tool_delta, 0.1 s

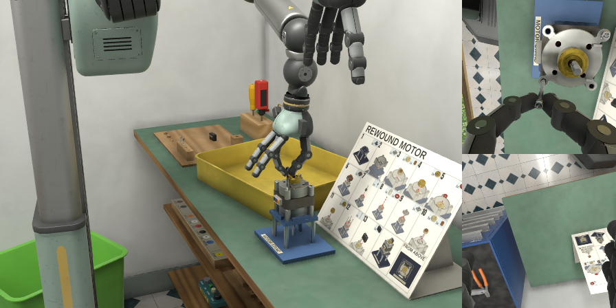R 157 179 931, 0 100 0, -21 0 98, 126, tips 0 -75 145, 23 74 147, 0 74 147, -23 74 147. L 120 510 1365, -12 99 -1, 94 11 32, 0, tips 0 10 145, 23 -90 139, 0 -7 146, -23 -90 139. Base. Camera 1528, -1 32 95, 100 3 0

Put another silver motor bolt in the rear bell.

R500500500500500500500 L500502511t500497499i500500500m500504498r500500500 B500500500
